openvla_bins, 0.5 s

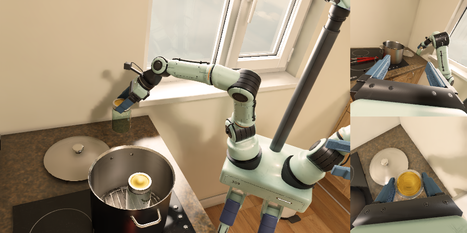R -209 -50 1137, -74 58 35, -7 -58 81, 69. L 430 109 793, -97 -19 17, 25 -58 77, 94. Camera 811, 13 -81 -57

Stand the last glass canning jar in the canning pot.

155 111 38 133 96 107 160 128 128 128 128 128 128 255
